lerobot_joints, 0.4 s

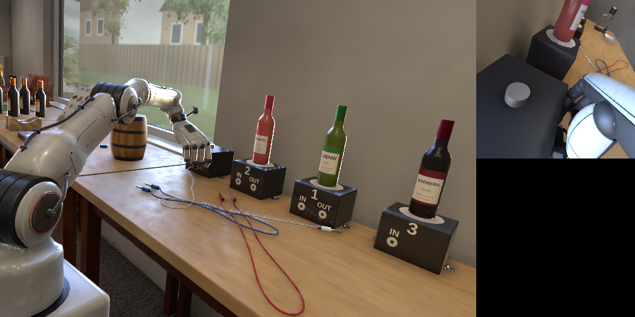R joints -28 55 40 -79 124 86, 750 203 29, 19 -3 -98, -14 -99 0, 0, tips 20 54 154, 27 80 157, 9 64 89, -14 61 80, -31 59 72. Torso joints 339. Base. Camera -134 -574 348, 81 55 -21, 58 -80 13
{"j1.pos": -28.3, "j2.pos": 55.3, "j3.pos": 39.6, "j4.pos": -78.6, "j5.pos": 123.6, "j6.pos": 85.5, "grip.pos": 0, "thumb_x.pos": 20.2, "thumb_y.pos": 53.7, "thumb_z.pos": 153.9, "index_x.pos": 26.5, "index_y.pos": 80.3, "index_z.pos": 156.7, "middle_x.pos": 9.0, "middle_y.pos": 63.7, "middle_z.pos": 89.3, "ring_x.pos": -14.4, "ring_y.pos": 61.2, "ring_z.pos": 79.5, "little_x.pos": -31.0, "little_y.pos": 59.1, "little_z.pos": 72.3, "t1.pos": 338.8, "forward.pos": 0.0, "left.pos": 0.0, "turn_left.pos": 0.0}

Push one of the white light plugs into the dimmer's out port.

{"j1.pos": -28.2, "j2.pos": 54.4, "j3.pos": 41.0, "j4.pos": -78.2, "j5.pos": 122.8, "j6.pos": 85.8, "grip.pos": 0, "thumb_x.pos": 20.2, "thumb_y.pos": 52.3, "thumb_z.pos": 154.2, "index_x.pos": 26.4, "index_y.pos": 81.2, "index_z.pos": 156.7, "middle_x.pos": 9.0, "middle_y.pos": 63.1, "middle_z.pos": 89.9, "ring_x.pos": -14.6, "ring_y.pos": 60.8, "ring_z.pos": 78.8, "little_x.pos": -30.2, "little_y.pos": 58.8, "little_z.pos": 72.9, "t1.pos": 338.9, "forward.pos": 0.3, "left.pos": 0.0, "turn_left.pos": 0.0}
